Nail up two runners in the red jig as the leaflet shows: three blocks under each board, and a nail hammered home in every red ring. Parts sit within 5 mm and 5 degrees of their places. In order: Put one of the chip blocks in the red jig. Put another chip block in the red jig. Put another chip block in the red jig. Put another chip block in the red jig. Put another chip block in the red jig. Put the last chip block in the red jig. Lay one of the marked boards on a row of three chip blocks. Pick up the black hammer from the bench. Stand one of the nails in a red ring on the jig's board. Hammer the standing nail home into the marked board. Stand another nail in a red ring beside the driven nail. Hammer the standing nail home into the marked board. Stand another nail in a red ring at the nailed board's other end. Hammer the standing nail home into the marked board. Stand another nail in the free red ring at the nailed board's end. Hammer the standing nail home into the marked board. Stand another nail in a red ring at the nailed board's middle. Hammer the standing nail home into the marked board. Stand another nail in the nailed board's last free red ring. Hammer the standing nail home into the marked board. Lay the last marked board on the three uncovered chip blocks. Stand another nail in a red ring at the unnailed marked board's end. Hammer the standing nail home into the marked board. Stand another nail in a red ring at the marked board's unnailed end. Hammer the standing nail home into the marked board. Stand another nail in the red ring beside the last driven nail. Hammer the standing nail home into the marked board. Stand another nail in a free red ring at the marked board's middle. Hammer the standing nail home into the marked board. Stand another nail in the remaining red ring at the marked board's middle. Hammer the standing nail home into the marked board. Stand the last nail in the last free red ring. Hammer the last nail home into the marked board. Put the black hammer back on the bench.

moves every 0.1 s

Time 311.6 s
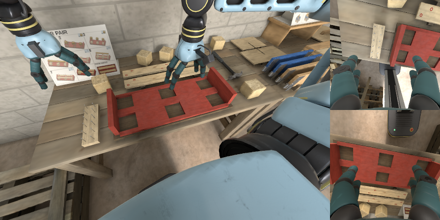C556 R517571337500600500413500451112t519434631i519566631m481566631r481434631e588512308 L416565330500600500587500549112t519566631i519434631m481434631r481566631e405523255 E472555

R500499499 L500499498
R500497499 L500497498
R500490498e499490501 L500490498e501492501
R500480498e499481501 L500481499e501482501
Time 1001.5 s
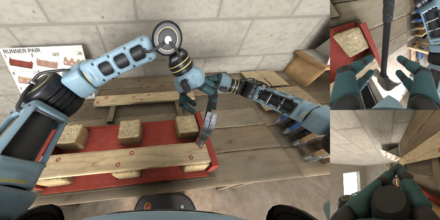C551 R539584369405500530498600492000t519522628i519530641m481505638r481489640e611562281 L531571316554582482579443480049t518533632i519467631m481467631r481533631e431551302 E500550

R499482503497496496500i499444482 L511508499506508499500
R499488501496497498500i499444482
R498494499i499444482m500491498 L501501499501501499500
Ri499444482m500492498
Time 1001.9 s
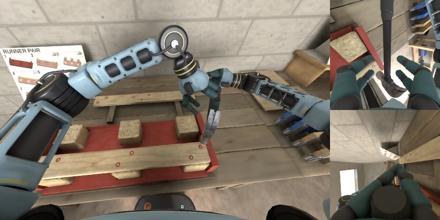C551 R539581370404503527501600494000t519522628i519530641m481505638r481489640e610560282 L533573317554582482578443474049t518533632i519467631m481467631r481533631e434552303 E500550

Ri499444482m500492498
Ri499444482
Ri499444482m500492498
R499499498i499444482
Ri499444482m500492498 L498499498
R499499498i499444482m500492498
Ri499444482
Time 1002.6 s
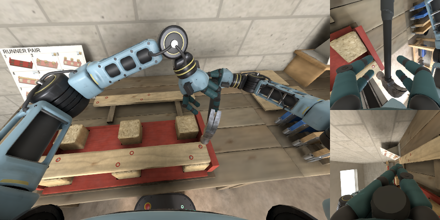C551 R540581370404503527501600494000t519522628i519530641m481508639r481489640e610560282 L533573316554582482578443474049t518533632i519467631m481467631r481533631e434552303 E500550

Ri499444482m500492498
Ri499444482m500492499
Ri499444482m500493499
Ri499444482m500494499 L500501498t500495499i500505500m500505500r500495500
R498498498494500500500i499444482m500492499 L503503498499500500500
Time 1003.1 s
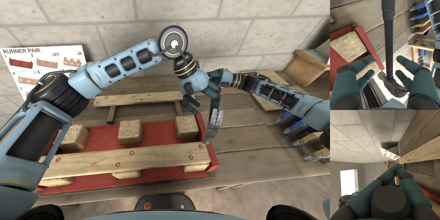C551 R540581370404503527501600494000t519521628i519530641m481514640r481489640e610560282 L533574316554582482578443474045t518530631i519469631m481469631r481531631e434552303 E500550

Ri499444482m500492499 L507508497499499501500t500495500i500505500m500505500r500495500
Ri499444482m500491498 L512512496498499501500t500496500i500505500m500505500r500495500
Ri499444482m500489498 L513513495498499501500t500495499i500509498m500509498r500491498
Ri499444482 L509509496t500498500i500503500m500503500r500497500
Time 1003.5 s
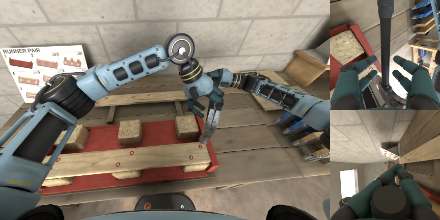C551 R539581370404503527501600493000t519522628i519530641m481516641r481489640e610560282 L538578316553582480579443476032t518524630i519476630m481476630r481524630e438553303 E500550

Ri499444482m500486497 Lt500493499i500509498m500510498r500490498
Ri499444482m500484496 Lt500501501i500498501m500498501r500502501
Ri499444482m500484496 L498499498t500496501i500503501m500503501r500497501
R499498499i499444482m500486497 Lt500496501i500502501m500503501r500502501
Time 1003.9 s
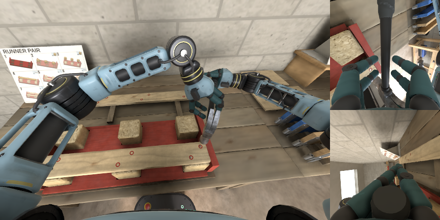C551 R539581370404503527501600493000t519522628i519530641m481510639r481489640e610560282 L538578315553582480579443476026t518521631i519479631m481479631r481521631e439554303 E500550

Ri499444482m500488497 Lt500495500
Ri499444482 Lt500494500i500504500m500505500
Ri499444482 Lt500499499i500504500m500505500r500501500
R499498498i499444482 Li500504500m500505500
Ri499444482 Li500504500m500500499
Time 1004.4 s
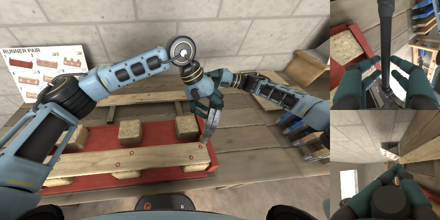C551 R539581370404503527501600493000t519521628i519530641m481509639r481489640e610560282 L538578315553582480579443476018t518519631i519484631m481485631r481523631e438554303 E500550

Ri499444482 Li500504500m500499500
Ri499444482m500490498 Lt501500500i500505500
Ri499444482 Lt500492497i500511495m500513495r500487496
Ri499444482m500490498 Lt500482493i500524487m500527487r500472489
Ri499444482m500489498 Lt500473486i500534477m500536477r500463479
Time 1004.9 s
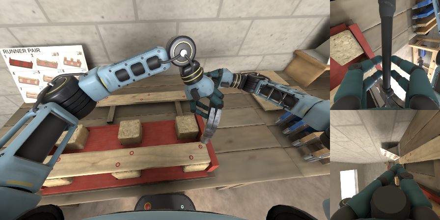C551 R539581370404503527501600493000t519521628i519530641m481513640r481489640e610560282 L538578315553582480579443476015t519519631i519487631m481488630r481520630e438554303 E500550

Ri499444482m500489498 Lt500475488m500533479r500465481
Ri499444482 Lr500466481
Ri499444482m500487497
Ri499444482
Ri499444482m500487497
Ri499444482m500486496
R499500498501500500500t500507495i500486499m500502500r500498500
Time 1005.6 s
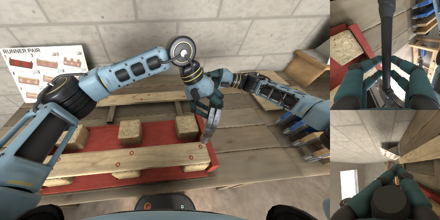C551 R539581370404503527501600493000t519521628i519530641m481509639r481489640e610560282 L538578315553582480579443476013t519517630i519488630m481488630r481518630e438554303 E500550

Rt500486507i500498500m500516502r500485502
Rt500459512i500514498m500533500r500467499
Rt500434508i500531492m500546493r500453493
R499499498498500499500t500432497i500535490m500542490r500458490
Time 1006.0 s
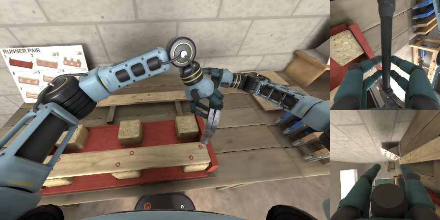C551 R539581370404502527501600495043t519483640i519542640m481538640r481461641e610560282 L538579315553582480579443476013t519517630i519488630m481488630r481518630e438554303 E500550

Rt500456493i500524491m500528491r500471490
Rr500486494
R498499499t500489496
hold
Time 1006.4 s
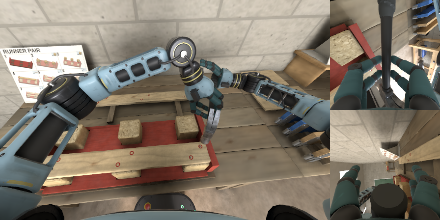C551 R539581370404503527501600493112t519436632i519565631m481565631r481434631e610560282 L538579315553582480579443476013t519517630i519488630m481488630r481518630e438554303 E500550

R498499497t500496498i500501500
R497498493501500500500
R495498487502501500500
R492498481504502500500e511499486
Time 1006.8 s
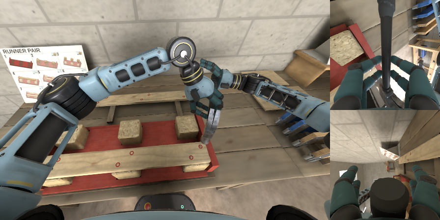C551 R539581367404503528501600495112t519434631i519566631m481566631r481434631e611560281 L538579315553582480579443476013t519517630i519488630m481488630r481518630e438554303 E500550

R492498479504502500500e511497487
R494498485
Lm500534477r500467481
hold
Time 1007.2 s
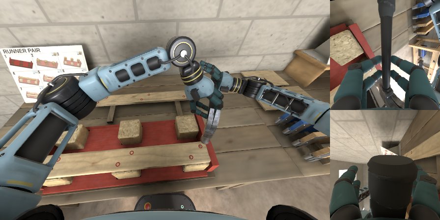C551 R537580363405502530501600498112t519434631i519566631m481566631r481434631e614559277 L538579315553582480579443476013t519517630i519488630m481488630r481518630e438554303 E500550

R498499499500500500500
hold
hold
R499499498
Rt500504502i500498501m500498501r500502501
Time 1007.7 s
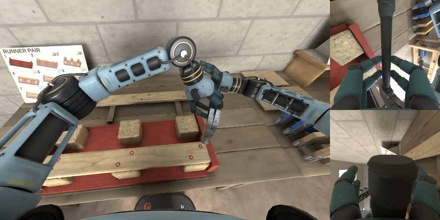C551 R537580363405502530501600498112t519434631i519566631m481566631r481434631e614559277 L538579315553582480579443476013t519517630i519488630m481488630r481518630e438554303 E500550

Rt500527508i500490504m500488505r500510504
Rt500555508i500471509m500469509r500529509
Rt500575495i500454508m500454508r500547508
Rt500575478i500454504m500458504r500544505
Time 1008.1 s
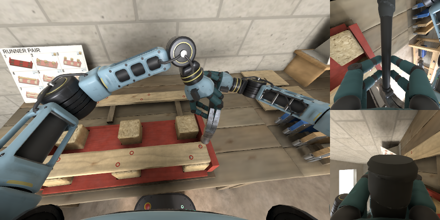C551 R537580363405502530501600498018t519500637i519534640m481532641r481466640e614559277 L538579315553582480579443476013t519517630i519488630m481488630r481518630e438554303 E500550

Ri500472501m500473500
Rt500525483m500489499r500514499
Rt500519486i500483499m500495500r500508499
Rt500518485m500497500r500504499
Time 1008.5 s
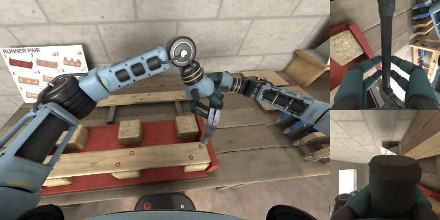C551 R537580363404502530501600498000t519520629i519532641m481515640r481488640e614559277 L538579315553582480579443476013t519517630i519488630m481488630r481518630e438554303 E500550

Rt500520484i500479499m500496500r500502500
Rt500522482i500475498m500493499r500501500
Rt500524480i500473497
Rt500526478i500471496m500493499
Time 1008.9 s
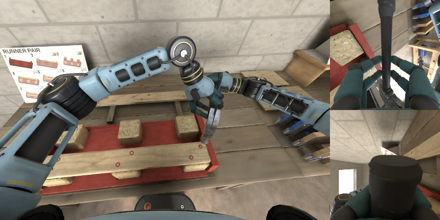C551 R537580363405502530501600498000t519521628i519531641m481512640r481489640e614559277 L538578315553582480579443476013t519517630i519488630m481488630r481518630e438554303 E500550

Ri500469496m500493498
Rt500526477i500465495m500493498
Rt500527475i500461494
Rt500528473i500459493m500498499
Rt500529472i500457491
Ri500454490m500499500
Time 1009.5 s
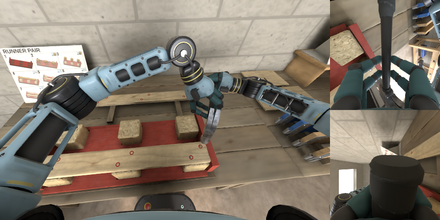C551 R537580363404502530501600498000t519522628i519532641m481507639r481489640e614559277 L538579315553582480579443476013t519517630i519488630m481488630r481518630e438554303 E500550

Rt500529471i500452489m500498500
Rt500530471i500451488
Rt500530470i500448486m500501500
Ri500446485m500502500
Rt500531469i500443483
Ri500443482
Rt500531468i500441481m500501501
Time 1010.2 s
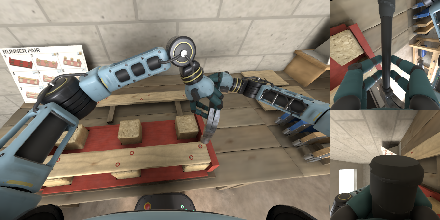C551 R537580363404502530501600498000t519522628i519532641m481510639r481489640e614559277 L538579315553582480579443476013t519517630i519488630m481488630r481518630e438554303 E500550

Ri500442481
Rt500532467i500441480m500499500
Rt500532466i500442481m500499500
Rt500533465i500441480m500497499
Ri500442481m500498500
Rt500533464i500442480
Ri500442481m500497499
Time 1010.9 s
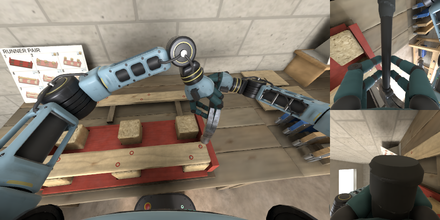C551 R537580363405502530501600498000t519522628i519531641m481512640r481489640e614559277 L538579315553582480579443476013t519517630i519488630m481488630r481518630e438554303 E500550

Ri500442480m500498500
Ri500442481
Ri500442480m500496499
Ri500442481
Ri500442480
Ri500442481
Ri500442480 Li501534477m501534477r501467482
Ri500442481
Ri500442480
Ri500442481m500499500
Ri500442480
Ri500442481
Ri500442480m500499500
Ri500442481
Ri500442480
Ri500442481m500499500
Ri500442480
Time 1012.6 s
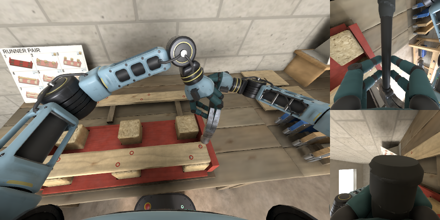C551 R537580363405502530501600498000t519522628i519530641m481513640r481489640e614559277 L538578315553582480579443476013t519517630i519488630m481488630r481518630e439554303 E500550

Ri500442481m500497499
Ri500442480
Ri500442481
Ri500442480
Ri500442481
Ri500442480m500498500
Ri500442481
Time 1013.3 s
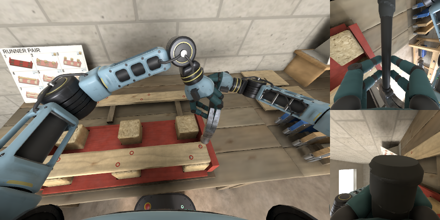C551 R537580363404502530501600498000t519522628i519530641m481510640r481489640e614559277 L538579315553582480579443476013t519517630i519488630m481488630r481518630e438554303 E500550

Ri500442480
Ri500442481 Li501534477m501534477r501467482
Ri500442480m500499500 Li501534477m501534477r501467482
Ri500442481 Li501534477m501534477r501467482
Ri500442480m500499500 Li501534477m501534477r501467482
Ri500442481m500499500 Li501534477m501534477r501467482
Ri500442480 Lt499477490i501534477m501534477r501467482
Ri500442481 Li501534477m501534477r501467482
Ri500442480 Lt500487495i501521489m501521489r501481492
Ri500442481 Lt501499499i500502499m500502499r500498499
Ri500442480m500497499 Lt501502500i500498500m500498500r500502500
Ri500442481 Lt500504500i500497500m500497500r500504500
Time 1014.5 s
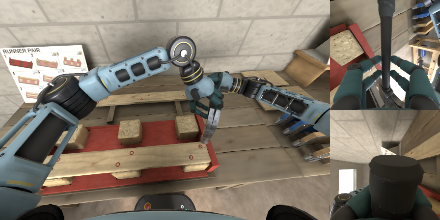C551 R537580363405502530501600498000t519522628i519530641m481514640r481489640e614559277 L538578315553582480579443476017t519518630i519485631m481485631r481519630e438554303 E500550

Ri500442480 Lt500510500i500488500m500488500r500510500
Ri500442481m500493498 Lt500508500i500487500m500487500r500508500
Rt500534462i500442480m500493498 Lt500505500i500490500
Rt500534463i500442481m500492498 Lt500502501i500495500m500495500r500502501
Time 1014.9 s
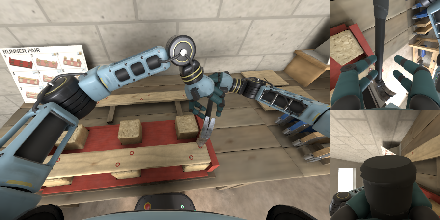C551 R537581363405501530501600501000t519521628i519530641m481514640r481489640e614559277 L538578315553582480579443476037t519527630i519474631m481474631r481527630e438553303 E500550

Ri500442480m500492498 L494495500
Ri500442481m500492498 L485485504
Ri500442480m500491498 L477475507499499500500t500510500i500489500m500489500r500510500
Ri500442481 L473470507498496500500
